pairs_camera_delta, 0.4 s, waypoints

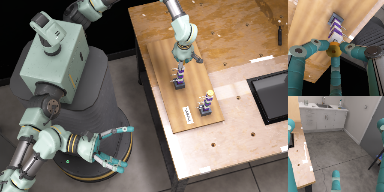R -62 187 1219, 98 20 -4, -21 98 -6, 142, tips 0 -82 147, 71 41 147, -71 41 147. L 169 -152 1712, 2 41 91, -22 89 -40, 20, tips 0 16 145, 19 -11 147, -14 -9 145. Camera 1749, -2 -41 -91

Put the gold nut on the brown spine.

R: position x=+0 y=+0 z=+0 rotation rx=+0.0 ry=+0.1 rz=+0.2 | L: position x=-2 y=+4 z=+7 rotation rx=+0.3 ry=+0.3 rz=+0.2 grip=-15 thumb thumb_x=+1 thumb_y=-13 thumb_z=-6 index index_x=-30 index_y=+14 index_z=-20 middle middle_x=+22 middle_y=+7 middle_z=-12
